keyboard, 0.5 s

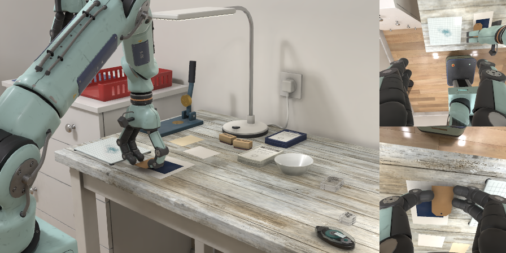R -139 522 1381, -1 100 0, -74 -1 67, 38, tips 0 -30 158, 15 30 160, -15 31 160. L -330 226 1494, 0 100 0, 71 0 -71, 152, tips 0 92 177, 15 -91 178, -15 -91 178. Camera 538, -1 29 96, 100 3 0

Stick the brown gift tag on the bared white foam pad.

R> f3 x2
